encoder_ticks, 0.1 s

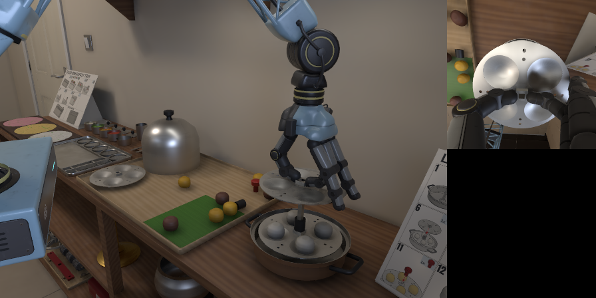R joints -15 32 -20 111 16 40 51, 670 -15 1002, -1 0 -100, 41 -91 0, 15, tips 0 -19 157, 30 103 173, 0 19 159, -30 101 174. Torso joints 566. Camera 260 -597 1328, 34 88 -34, 93 -37 -1
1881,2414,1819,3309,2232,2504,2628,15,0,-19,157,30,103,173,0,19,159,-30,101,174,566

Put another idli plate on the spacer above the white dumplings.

1889,2434,1829,3314,2243,2478,2619,1,0,-7,150,30,109,169,0,-2,147,-30,99,175,566
